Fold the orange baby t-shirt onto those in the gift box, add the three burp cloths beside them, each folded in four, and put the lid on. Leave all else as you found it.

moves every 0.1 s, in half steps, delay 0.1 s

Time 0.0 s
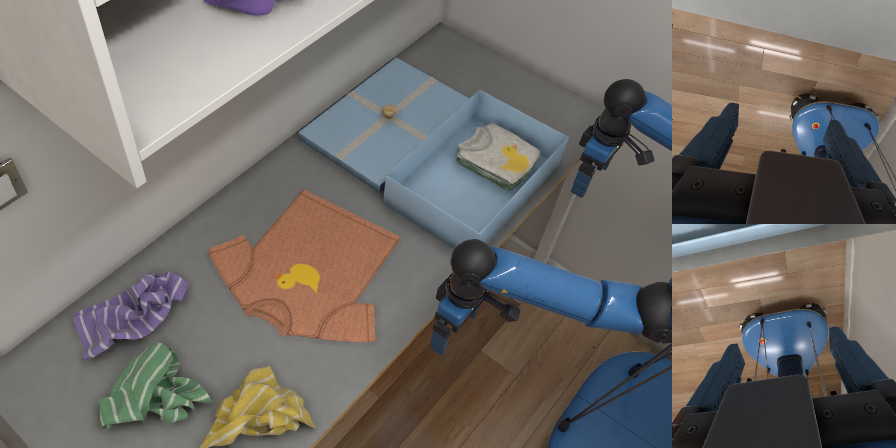C552 R641795511500600500564500577094e714759488 L561808423500600500564500577094e638757405

hold
B501502500
B504507500
B509514500
B514521500
B518527500
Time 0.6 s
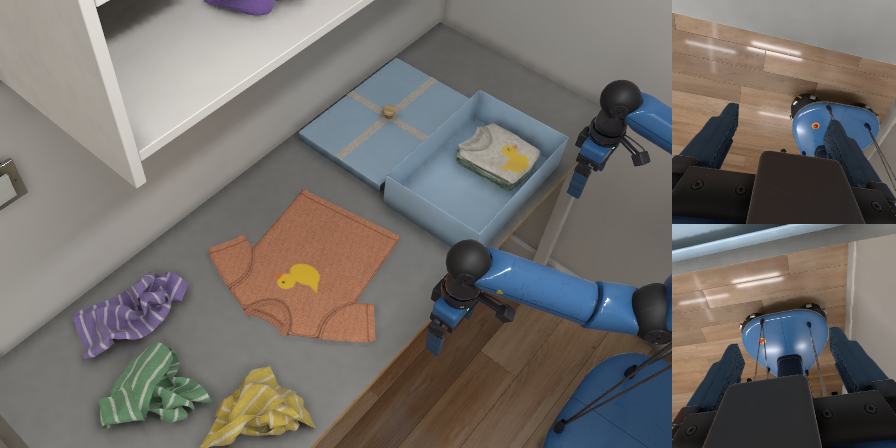C552 R636795509499600500564501577094e708759486 L556807422499600500564501577094e632757403

B522533500
B525539500
B528544500
B531548501
B534551501
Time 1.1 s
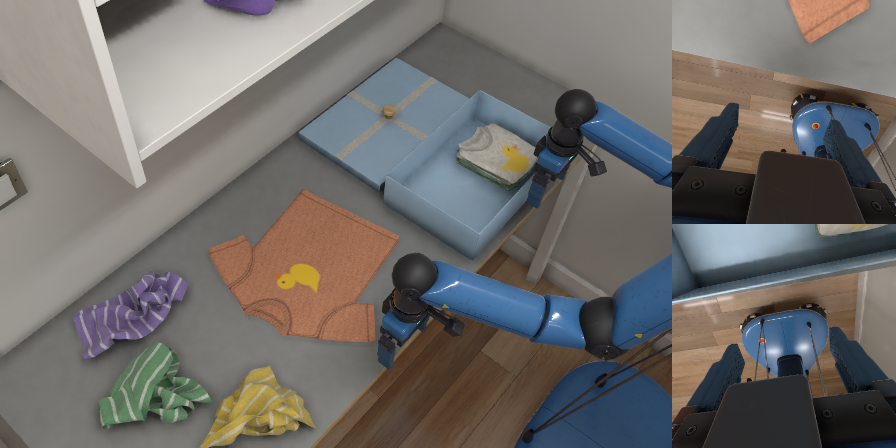C552 R613795502500600500564500577094e689759480 L533808415500600500564500577094e613757397

B535553500
B536555500
B536556500
B536556500
B536555501
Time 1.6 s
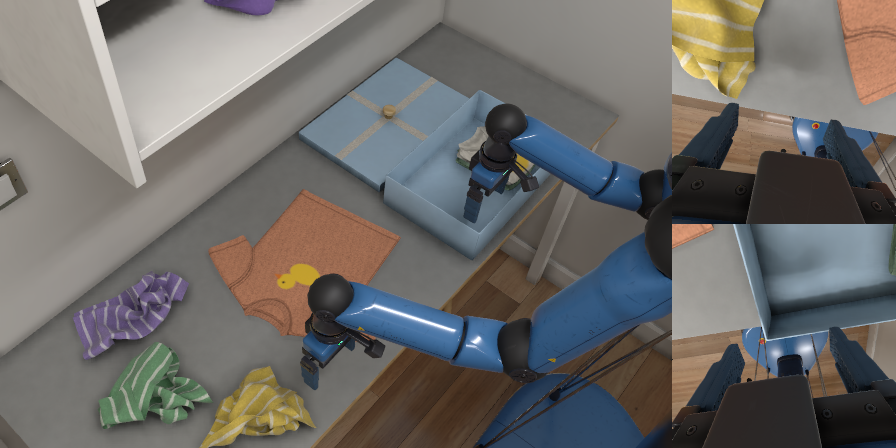C552 R578795492500600500564500577094e655759470 L498808404500600500564500577094e579757387

B535553501
B533550500
B530547500
B528543500
B525538500
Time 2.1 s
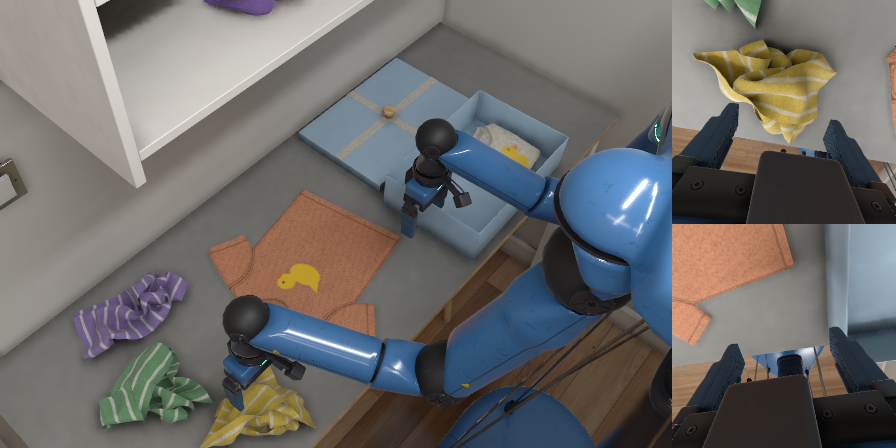C552 R543795481500600500564500577094e617759458 L463808393500600500564500577094e541757375

B521533500
B517527500
B513520500
L504496501 B509513500
B504506500
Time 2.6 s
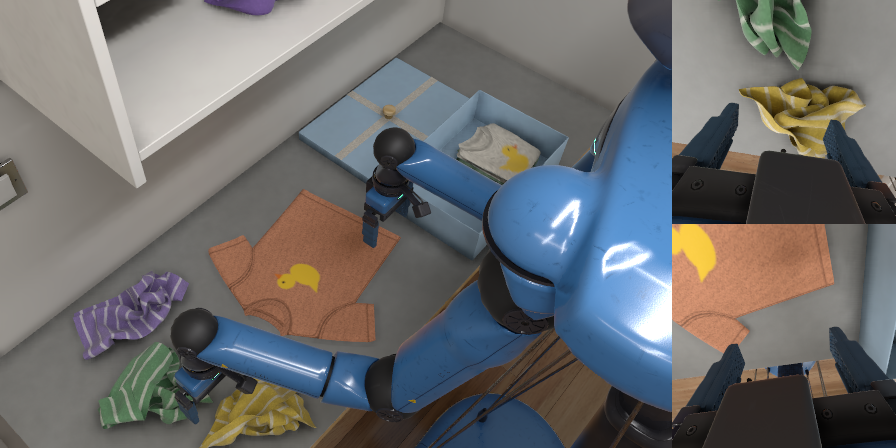C552 R528795476500600500564500577094e603759454 L449808388500600500564500577094e527757371

hold
hold
hold
hold
hold
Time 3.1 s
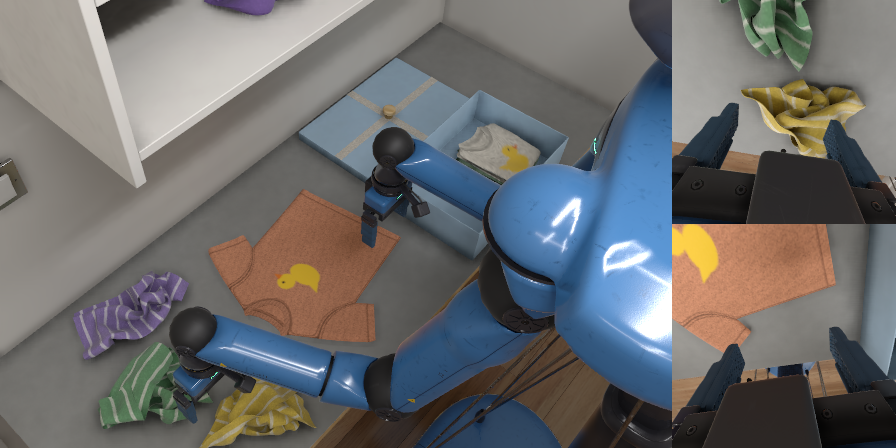C552 R529795476500600500564500577094e601759453 L449807389500600500564500577094e526757370

hold
hold
hold
R503498506500494500460 L505498507500504500460
R502500510500486500460 L508498513500510500460
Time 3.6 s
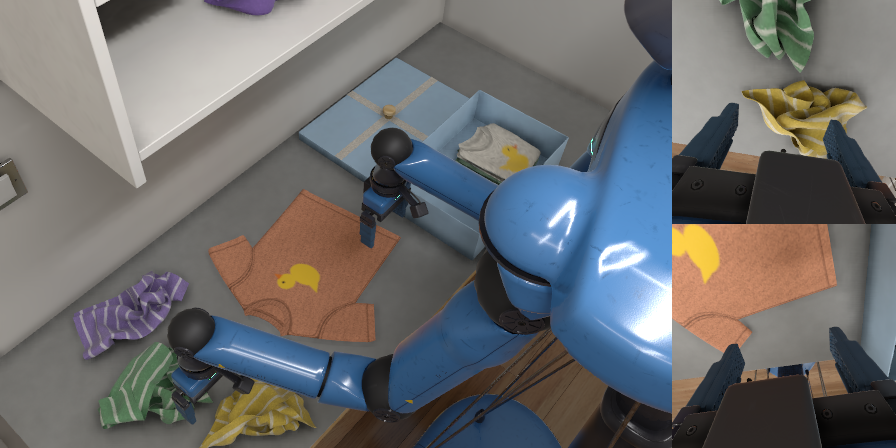C552 R528795477500600500563500578094e601759453 L449808389500600500565500576094e526757370

R499502514500478500460 L513500518500516500460
R499502516500472500460 L516500521500520500500
R499502518500468500466 L517500525500522500460
R500504520500468500500 L520500529500524500465
R502506522500466500500 L522500531500524500500
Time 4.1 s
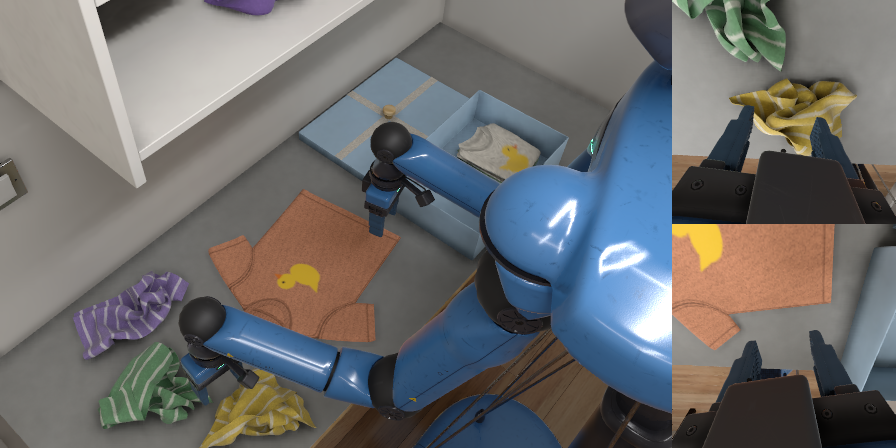C552 R528796481500600500543500590054e601759454 L452808394500600500577500564056e528758371

R502506520500466500500 L522500529500524500500
R500506520500468500500 L522502529500524500500
R498508521500468500500 L522502531500524500500
R499510518500468500500 L522502531502524500500
R499512518502468500500 L522502531502524500500
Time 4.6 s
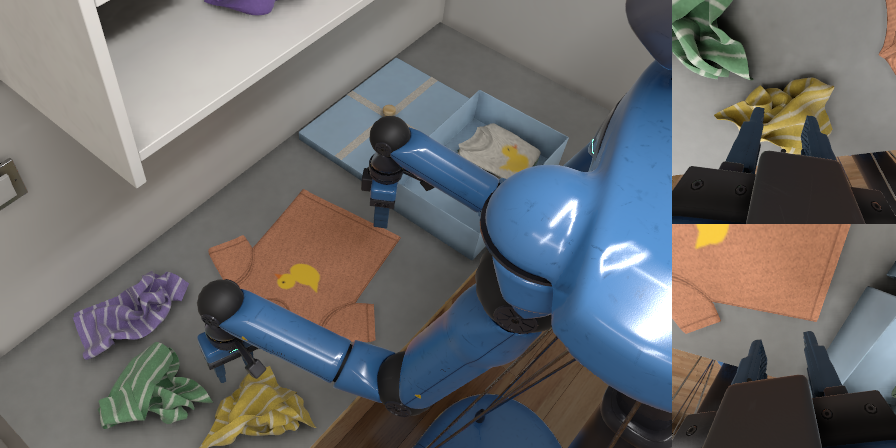C552 R528798487500600499509501600042e599758457 L459808404500600500591500542042e532759373

R499512518502470500500 L522502529500524500500
R501512516500470500500 L524502530500524500500
R501514516500470500500 L524504530500524500500
R499514516500470502500 L522504529500524500500
R499516516500472500500 L522504529500524500500
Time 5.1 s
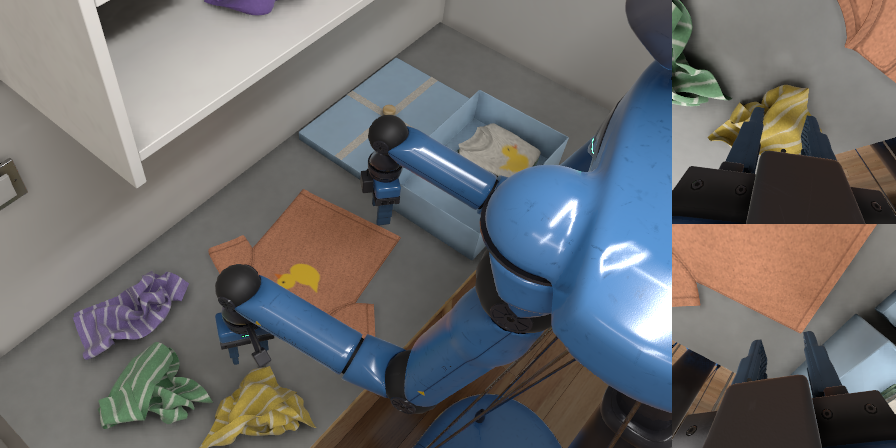C552 R528802491500600500483500599042e599758458 L464809411500600500597500523042e535759374

R501518516500472500500 L524504530500522500500
R499518516500472500500 L524506530500522500500
R501518514500472500500 L524506530502524500500
R501520514500474500500 L523506528502524500500
R501522514500474500500 L523506528500524500500
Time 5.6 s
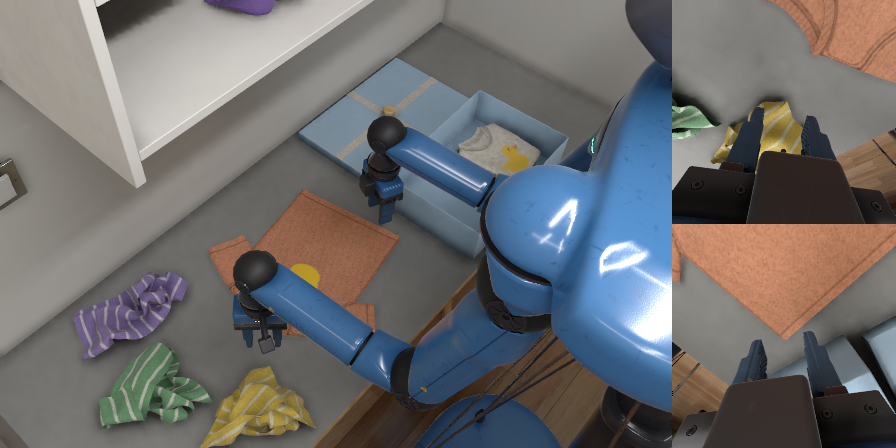C552 R527807496500600500457500590042e598757460 L471811419500600500600500500042e537760375

R499522514500474502500 L524506530500524498500
R498522513500474502500 L524506530500522498500
R500522512500476500500 L524508530500522500500
R500524512502476500500 L526508530500522500500
R498526513502476500500 L525510528500522500500
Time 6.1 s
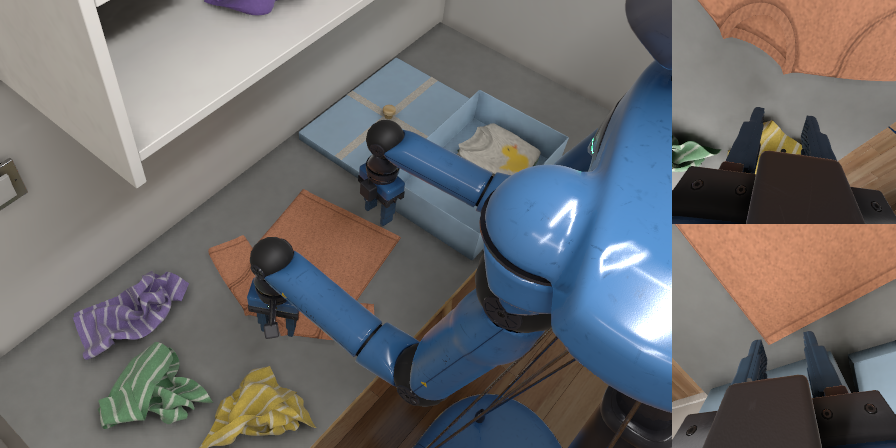C552 R527814500500600500435500576042e597757461 L478813428500600499597500476042e539760378

R500528512500476500500 L525514528502524500500
R500536512500476500500 L526532530502524500500
R500544510500478500500 L524550530500522500500
R499548508500480500500 L523558528500522500500
R499548506500482502500 L521558525500520500500
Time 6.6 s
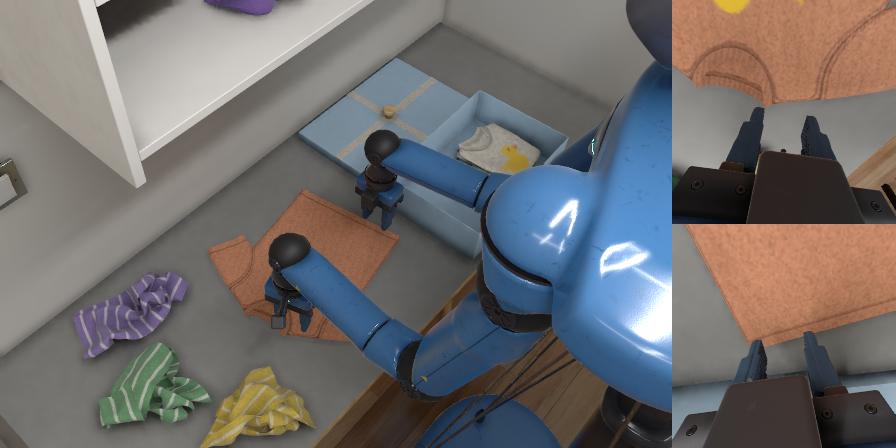C552 R527824503501600500421501561042e596756463 L484822436500600500591500458042e540760379

R499540506500484502500 L516550519502516500500
R499528504500488500500 L513536514502512500500
R500514502 L507518507
hold
hold
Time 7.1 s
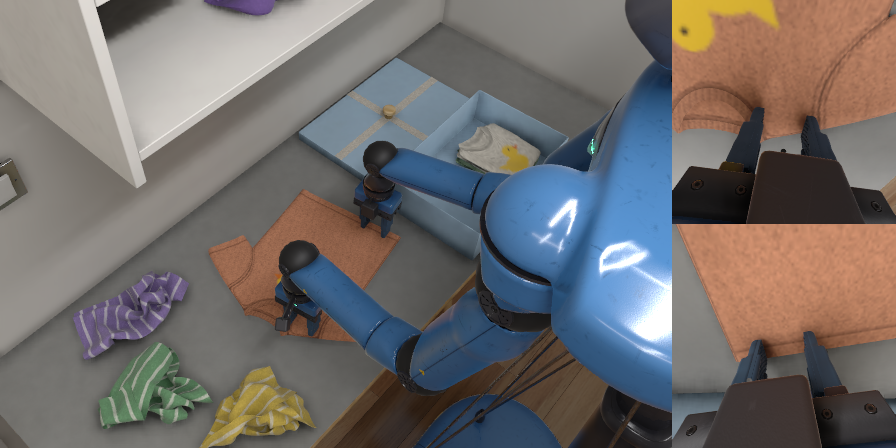C552 R527832504500600500415500552042e594755464 L487832440500600500585500448042e540759381

hold
R500500500
R500502500 L500502500
R500506500 L500504500
R500506500 L500504500
R500506500 L500504500
